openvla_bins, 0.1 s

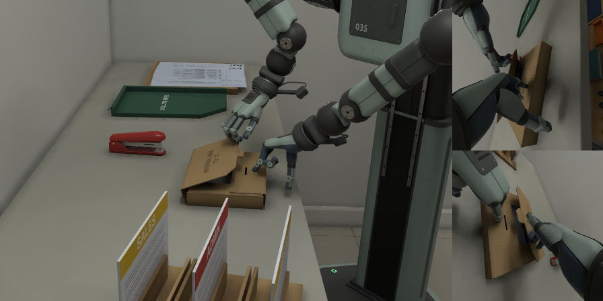R 51 -24 1369, -3 92 39, -82 20 -54, 0, tips 54 80 67, 19 67 88, 3 70 93, -11 66 89. L 99 55 1286, -31 91 27, 75 41 -52, 57, tips 13 10 103, 13 -82 106, 5 -37 63, -8 -33 55. Base. Camera 579, 3 -92 -38

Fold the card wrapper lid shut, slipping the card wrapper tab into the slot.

120 119 122 128 137 131 0 128 128 128 128 128 128 128 128 128 128 128 128 128 128 128 128 128 128 175 128 128 128 127 127 127 128 128 128 128 128 128 128 128 128
